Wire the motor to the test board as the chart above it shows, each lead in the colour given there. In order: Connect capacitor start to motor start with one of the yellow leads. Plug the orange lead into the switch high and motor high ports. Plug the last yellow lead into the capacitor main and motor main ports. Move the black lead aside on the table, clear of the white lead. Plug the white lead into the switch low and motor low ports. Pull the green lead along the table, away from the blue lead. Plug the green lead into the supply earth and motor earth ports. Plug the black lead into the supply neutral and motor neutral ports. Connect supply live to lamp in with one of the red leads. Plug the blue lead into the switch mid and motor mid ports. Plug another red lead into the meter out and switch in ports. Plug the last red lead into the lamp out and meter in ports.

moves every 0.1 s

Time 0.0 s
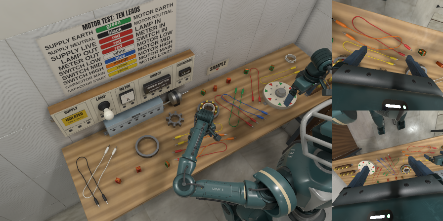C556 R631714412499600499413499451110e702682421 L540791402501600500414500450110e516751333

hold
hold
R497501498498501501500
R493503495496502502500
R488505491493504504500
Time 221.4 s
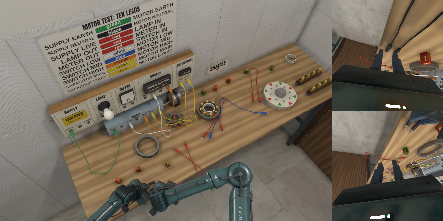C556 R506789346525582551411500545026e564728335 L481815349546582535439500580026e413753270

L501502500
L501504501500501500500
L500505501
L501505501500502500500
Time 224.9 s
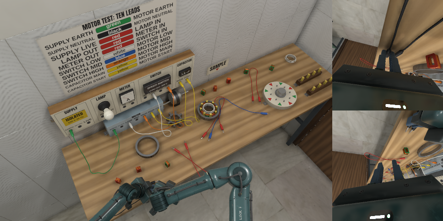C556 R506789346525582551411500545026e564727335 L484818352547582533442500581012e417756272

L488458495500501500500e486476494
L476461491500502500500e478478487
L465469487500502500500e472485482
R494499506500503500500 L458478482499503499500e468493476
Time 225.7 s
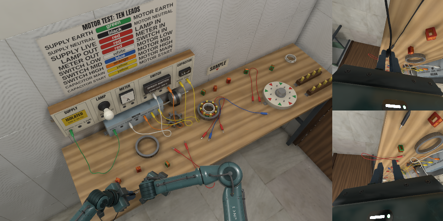C556 R497787356533582547418500557026e553728335 L461797334549582531447500585012e395745253

R458502523501517500500e443500493 L503506450499503500500
R456508506501517500500e438501488 L508507457500503500500
R455514489501517500500e441509484 L507506468
R460525480501516500500 L504504482
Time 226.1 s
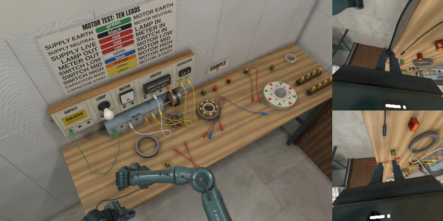C556 R481789360543582538433501574026e528730330 L462799318550582529451500587012e388744243

R467532478501514500500
R486540488501510501500 L500500499
R506544502500505501500
R517539510
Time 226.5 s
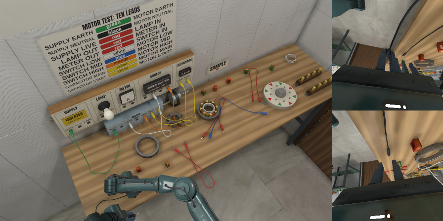C556 R472806354549582530448500586026e517742327 L463799315550582528451500587012e387744242

R516528509500500500500
R509515505
hold
hold
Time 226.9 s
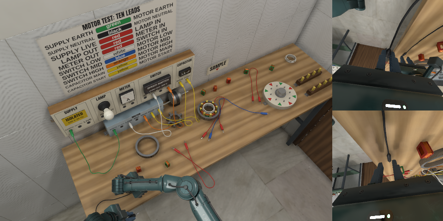C556 R477814356549582530448500586026e520746329 L463799315550582528451500587012e387744242

R500500500
hold
R500501501500502500500
R500503502500505500500
R499504502500506500500
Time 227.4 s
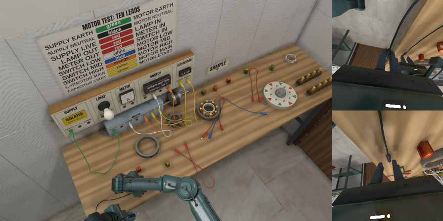C556 R477815357551582527452500588026e520747328 L463799315550582528451500587012e387744242

R498505501500505501500
R498504501500505501500
R499504502500505500500e492501496
R499504502500505500500e494501496
